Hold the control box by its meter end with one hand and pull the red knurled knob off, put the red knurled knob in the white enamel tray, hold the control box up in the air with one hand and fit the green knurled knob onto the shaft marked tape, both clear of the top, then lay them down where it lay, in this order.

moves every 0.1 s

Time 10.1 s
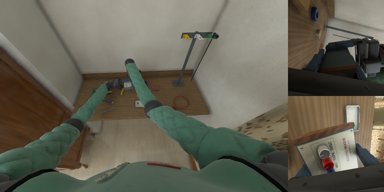C553 R475696426506592461518461410092e519639325 L467694436598501519501400501058e399653301

R500483506
hold
hold
hold
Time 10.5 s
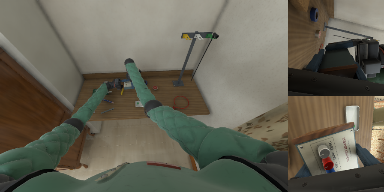C553 R474695427508592462517461409092e518638325 L467692437598500520500400500058e399653301

R501489504503500503500
hold
R501490503503500502518
hold
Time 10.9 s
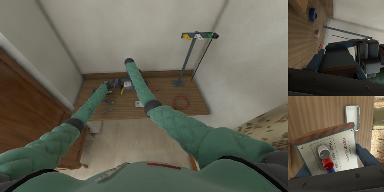C553 R474695427507592462517462409092e518638325 L467692437598500520500400500058e399653301

hold
hold
R500487506504500502500
R498482510506499502500 L503494500
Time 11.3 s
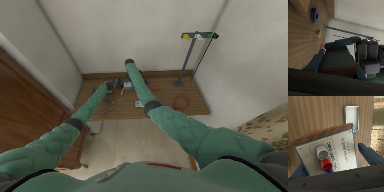C553 R475696426507592462518461410110e519639325 L467693437598501520501400500058e399653301

R497477513507499502500
R497470515509499502500 L503494499
R498465516511500502500
R499465515513500503500
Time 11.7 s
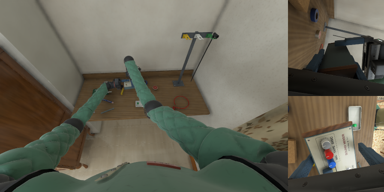C553 R473688430507595470519469407110e518639324 L467693437598501520501400500058e399653301

R502470513514500503500
R506473511517500504500e514496511
R507478507517500504460e521500509
R508489503513500502460e516498509
